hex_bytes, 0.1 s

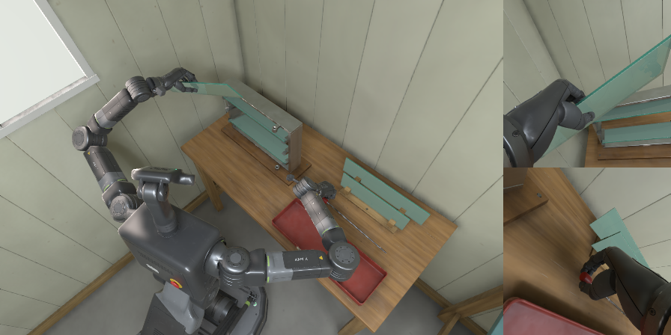R 187 1223 628, 14 98 -16, 74 0 68, 14, tips 15 33 124, 23 61 126, 6 63 125, -10 43 56, -22 42 51. L -305 805 930, 55 81 19, -44 48 -76, 0, tips 16 -37 124, 21 -53 125, 4 -51 126, -12 -50 120, -27 -48 109. Base. Camera 1260, -9 83 55, 99 10 0

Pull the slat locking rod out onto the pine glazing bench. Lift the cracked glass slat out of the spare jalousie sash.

81D7FB83A8037CC802FF28067DA8188088178088048118098008008008008008008018007FC800800800FFF8008008008008008008008008007FF8117F7800800800800800800
